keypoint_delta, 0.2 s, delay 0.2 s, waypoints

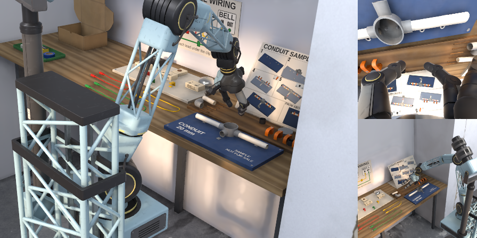R 256 802 1831, 24 92 31, -59 -12 80, 43, tips 0 -40 176, 30 124 157, 0 26 178, -30 125 157. Base. Camera 896, 2 43 90, 100 -5 0

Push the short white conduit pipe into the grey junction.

R491499541499494520497510476t500510499i500499500m500492498r500498501 B500500500
